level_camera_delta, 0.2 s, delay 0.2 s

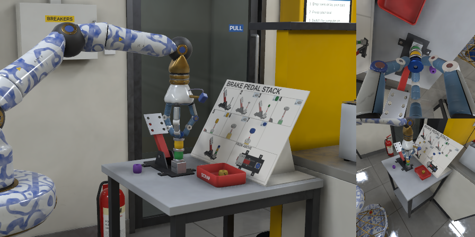R 3 300 1544, -1 100 2, -93 0 -36, 25, tips 0 -21 146, 18 10 146, -18 10 146. Camera 1271, 0 16 99, 100 0 0

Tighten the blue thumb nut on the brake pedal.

R500500498499524500485t500514493i482492491m517487490
